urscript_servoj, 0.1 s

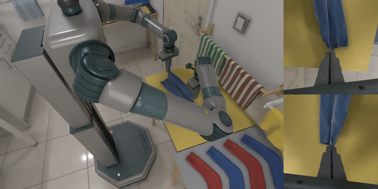R joints 56 25 -77 98 59 -92 -33, 556 -85 854, 0 -1 -100, 98 21 0, 2. L joints 59 42 -84 114 63 -85 -6, 498 194 862, 0 0 -100, -98 -21 0, 2. Torso joints 826. Base. Camera 132 -585 1641, 12 63 -77, 95 -30 -9
servoj([0.9721, 0.4298, -1.3419, 1.7143, 1.0250, -1.6086, -0.5692]) # right
rq_move(252) # right
servoj([1.0239, 0.7330, -1.4737, 1.9833, 1.0908, -1.4834, -0.1093]) # left
rq_move(251) # left
set_torso([0.826])
set_base([0.000, 0.000, 0.0000])

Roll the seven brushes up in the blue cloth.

servoj([0.9560, 0.4407, -1.3480, 1.7524, 1.0149, -1.6130, -0.5447]) # right
rq_move(255) # right
servoj([1.0095, 0.7424, -1.4844, 2.0195, 1.0735, -1.4840, -0.0790]) # left
rq_move(255) # left
set_base([0.000, 0.000, 0.0002])
